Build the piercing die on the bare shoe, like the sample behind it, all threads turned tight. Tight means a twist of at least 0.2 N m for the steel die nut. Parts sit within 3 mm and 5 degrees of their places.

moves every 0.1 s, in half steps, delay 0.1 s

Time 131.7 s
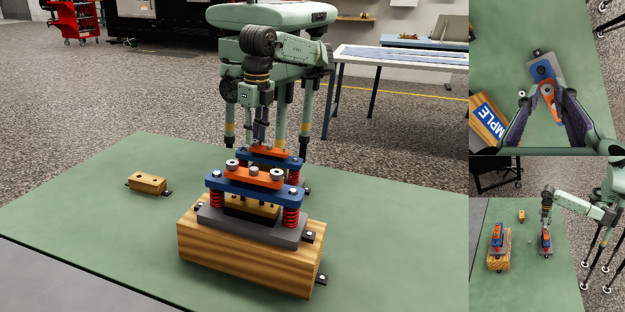C528 R514595457500600500565500576027e568558526

R500500500499380502500e502500501
R502500501500378500500e500500500
R502500501500378500500e500502500
R500500500500378500500e500500500
R500500500500380500500e500500500
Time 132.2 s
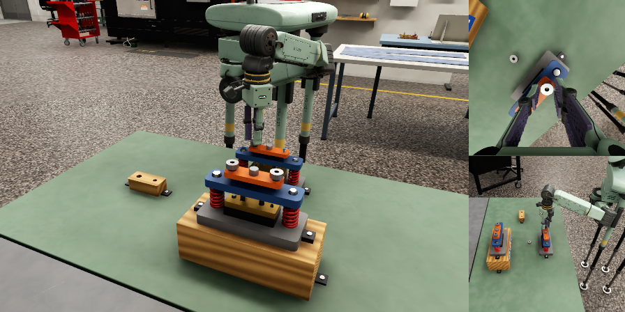C528 R515595457500600500451500587027e568558526

R500500500500378500500e500500500
R500500500500378500500e502502501
R500500500500378500500e500500500
R500500500500378500500e500500500
R499500502500380500500e502500501
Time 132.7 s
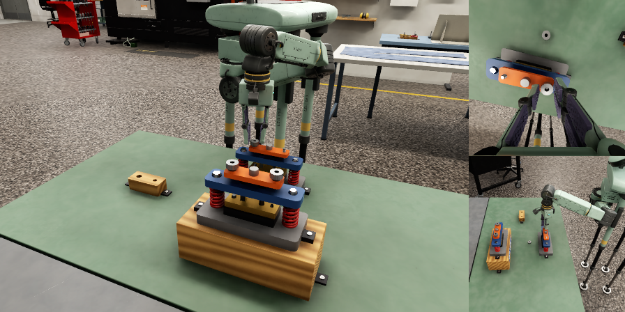C528 R515595457500600500400500505027e568558526

R499500502500378500500e502500501
R500504500500386500500e502502501
R500508500500408500486
R500506500500482500500
R500500500500556500500
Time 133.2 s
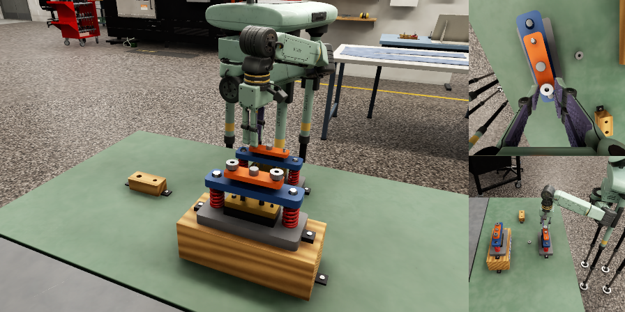C528 R514596458500600500443500418027e568558526

R500500500500600500500
R500500500500616500500e503524488
R500500500500622500500e501514494
R500500500500620500500e500508496
R498500499500620500500e500500500
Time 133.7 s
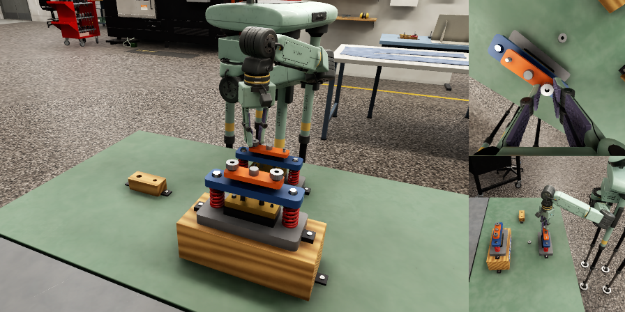C528 R515596458500600500401500487022e569563524

R498500499500622500500e500498500
R498500499500620500500e499494502
R498500499500624500500
R498500499500620500500e498498499
R498500499500620500500e498498499
